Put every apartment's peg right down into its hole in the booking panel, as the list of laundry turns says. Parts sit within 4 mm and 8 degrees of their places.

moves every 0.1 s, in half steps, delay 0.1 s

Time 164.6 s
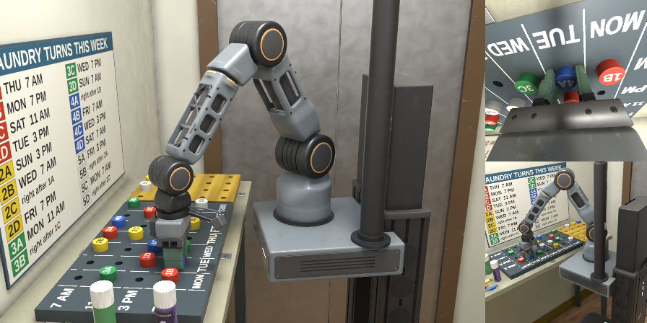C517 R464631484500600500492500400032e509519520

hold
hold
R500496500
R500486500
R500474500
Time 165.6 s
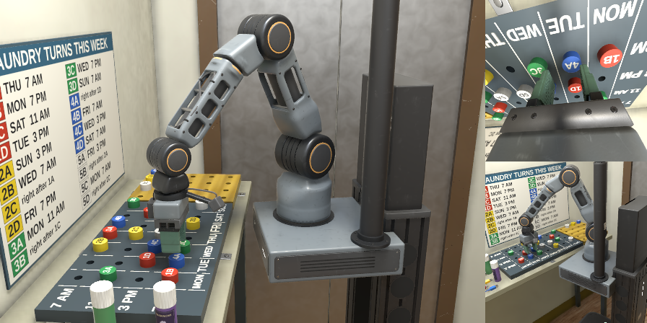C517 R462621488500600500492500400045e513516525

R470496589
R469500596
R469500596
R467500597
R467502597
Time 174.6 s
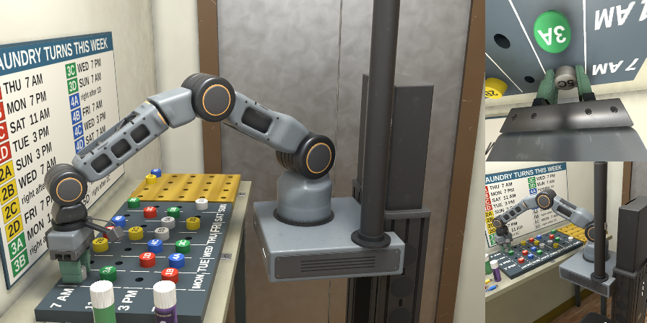C517 R414631472500600500492500400032e481546510

R500508500500500500510
R500502500500500500513
hold
hold
hold
R500496500
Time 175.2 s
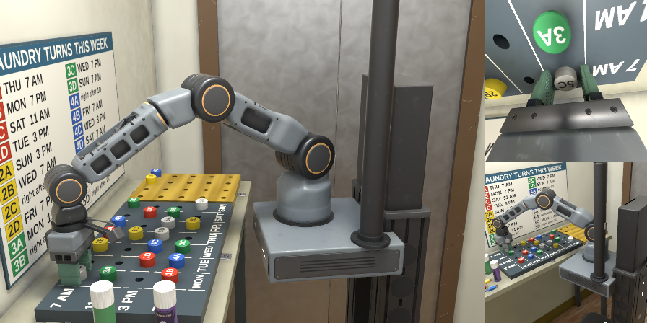C517 R414631472500600500492500400045e481546510

R500486500
R500474500
R500464504
R500458511
R502462533
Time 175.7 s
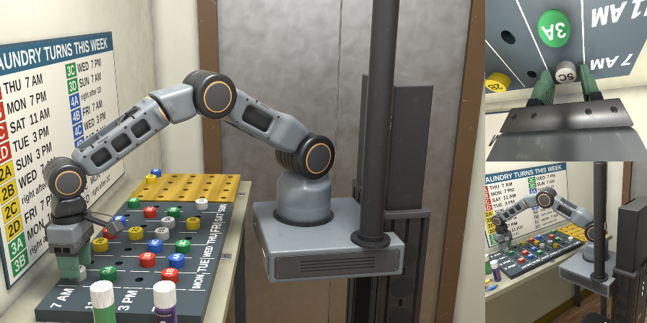C517 R414626472500600500492500400045e482544511

R505472556
R506486581
R506496598
R508500609
R509500610
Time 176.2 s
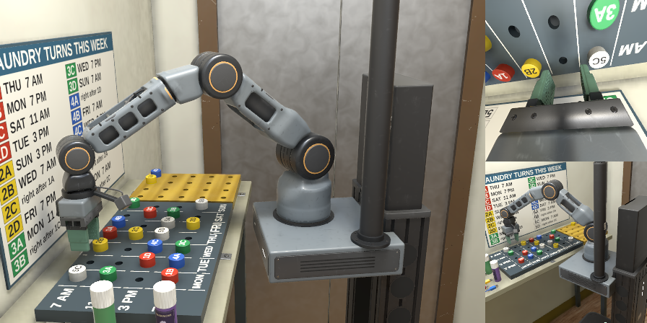C517 R416620489500600500492500400045e486534520

R508500609
R508500609
R508500609
R508500609
R508500609
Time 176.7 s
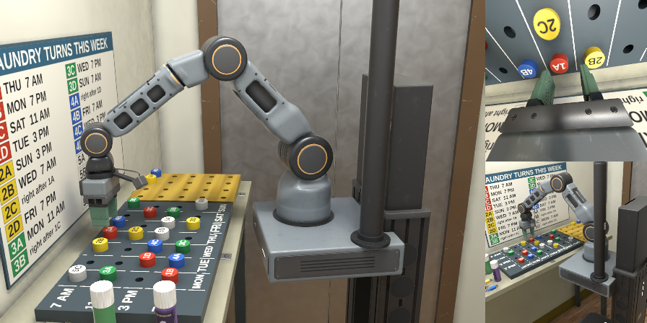C517 R418620519500600500492500400045e489527534

R507500607
R507500607
R508500609
R508500609
R507500607
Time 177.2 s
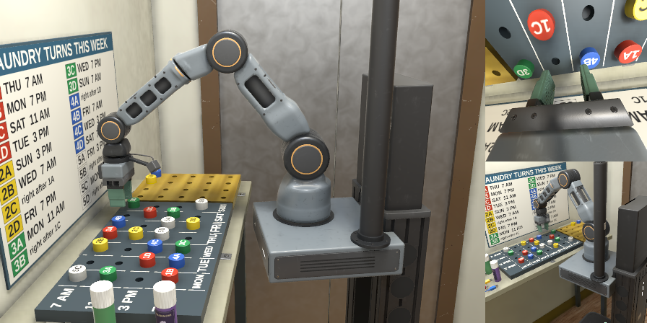C517 R421620549500600499492499400045e492524546

R507500607
R508500609
R508500609
R508500609
R507500607
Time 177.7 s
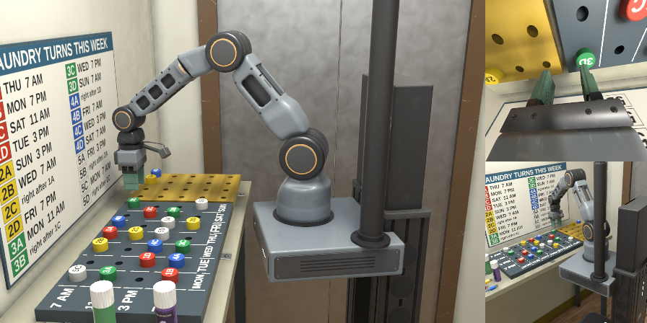C517 R423620579500600499492499400045e492526558

R507500607
R508502602
R507504594
R506508575
R505510556
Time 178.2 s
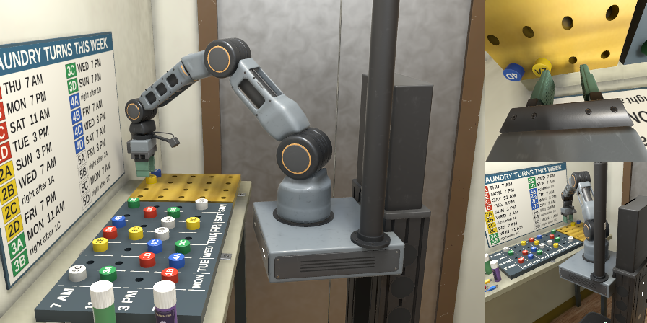C517 R425621607500600499492499400045e490531571

R503510535
R502510521
hold
R501502502
R500500500
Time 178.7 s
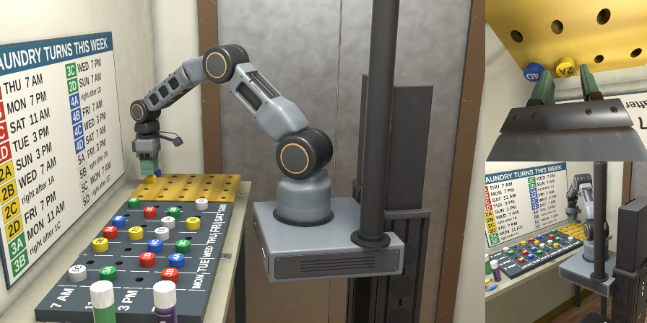C517 R426623617500600500492500400045e489535576

hold
hold
R500512500
R500522500
R498530501
R498530501500500500478
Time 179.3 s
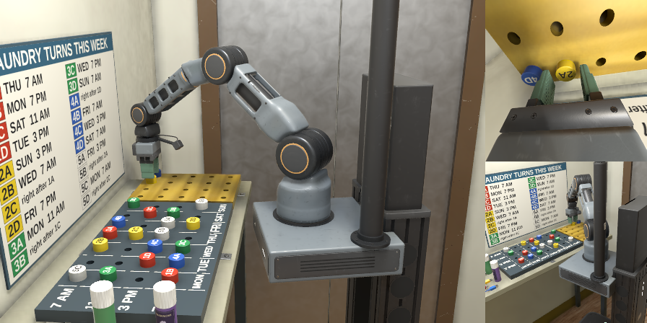C517 R426627617500600500492500400045e488536576

R500522500
R500512500
hold
hold
R500500500500500500490
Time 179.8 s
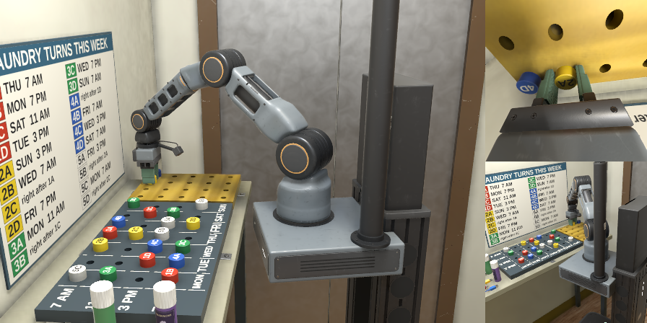C517 R426631617500600500492500400032e487538577

R500500500500500500490
R500496500500500500490
R500488500
R500476500
R500464500
R502458495
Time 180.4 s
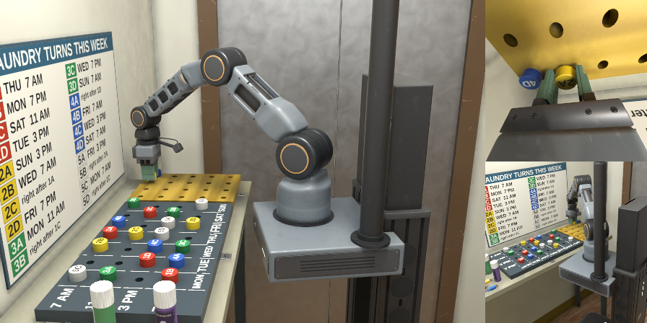C517 R426627617500600500492500400032e488537576

R506460487
R514462475
R525468458
R534478439
R542490421
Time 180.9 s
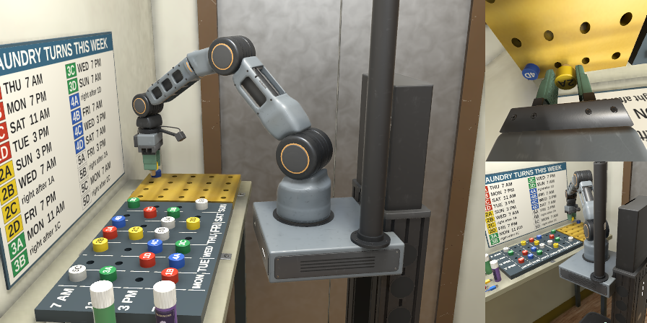C517 R430617609500600500492500400032e493529571

R548498413
R549500410
R549500412
R548500413
R548500413
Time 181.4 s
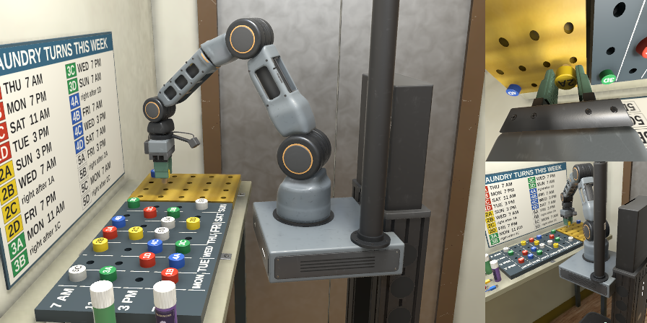C517 R443617586500600500492500400032e505518559

R545504416
R539508429
R530510445
R522510462
R512512476
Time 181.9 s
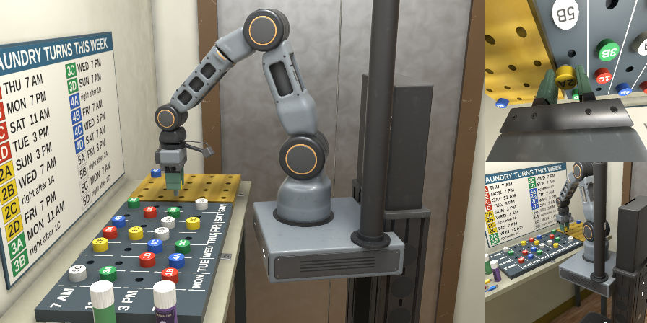C517 R453618566500600500492500400032e515513550

R506510487
hold
hold
hold
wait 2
R501510502
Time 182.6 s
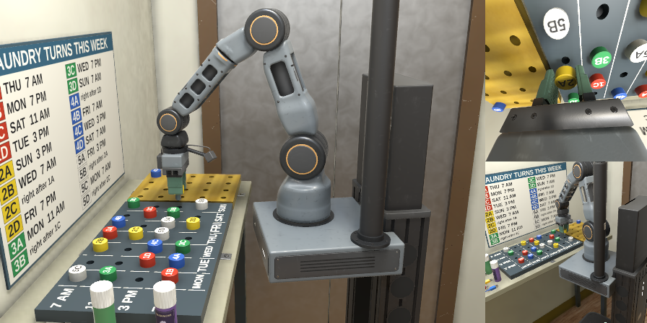C517 R455620564500600500492500400032e515513550

R501518502
R500524500
R500524500
R500522500
R500520500
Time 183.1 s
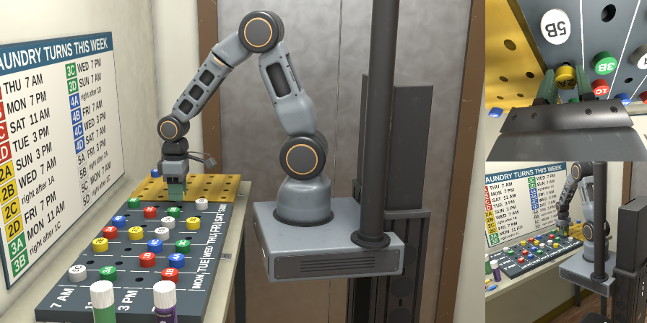C517 R455625564500600500492500400032e512514550

R500518500
R500520500
R500524500
R500526500
R500518500
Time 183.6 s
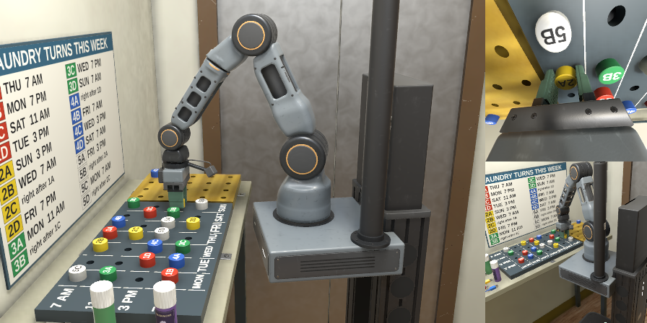C517 R455631564500600500492500400032e508515551

hold
hold
R500508500500500500510
R500504500500500500513
R500502500
hold
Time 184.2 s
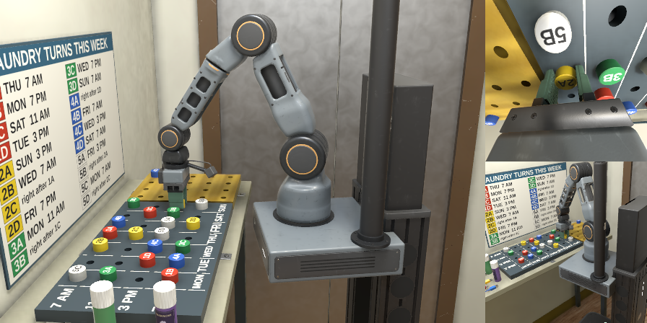C517 R455631564500600500492500400032e507516551

hold
R500496500
R500486500
R500474500
R497464503
